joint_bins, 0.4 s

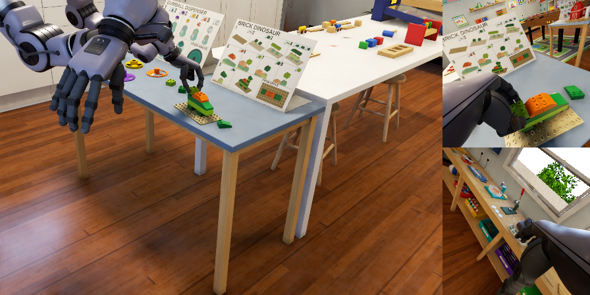R joints 40 -4 75 -51 -107 67, 574 -364 346, -3 -14 -99, 9 -99 14, 96, tips 15 -12 123, 26 105 124, 5 106 125, -16 106 122, -40 102 103. L joints -27 19 107 -18 -54 88, 344 425 88, 27 -13 -95, -47 -88 -1, 26, tips 15 -26 124, 22 -67 125, 5 -67 125, -12 -43 56, -28 -40 51. Torso joints 621. Base. Camera 1041 -899 677, -34 80 -49, 90 42 6

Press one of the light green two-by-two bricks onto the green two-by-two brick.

128 128 128 128 128 128 255 128 128 128 128 128 128 128 128 128 128 128 128 128 128 128 128 127 126 127 130 128 29 128 128 128 128 128 128 128 128 128 128 128 128 128 128 128 128 128 128 128
